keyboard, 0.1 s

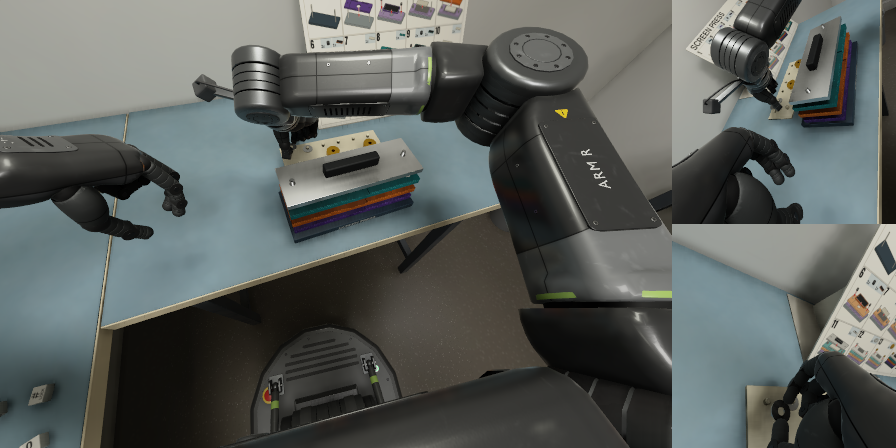R -79 367 395, 0 100 0, 22 0 98, 8, tips 17 30 107, 18 62 108, 6 44 65, -10 41 59, -21 41 53. L -214 254 144, 0 100 0, -50 0 -87, 27, tips 15 -26 124, 24 -68 125, 7 -67 125, -10 -41 66, -21 -39 59. Base. Camera 399, 4 87 48, 100 -5 0

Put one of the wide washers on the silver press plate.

R> r16 s7 q4 x3
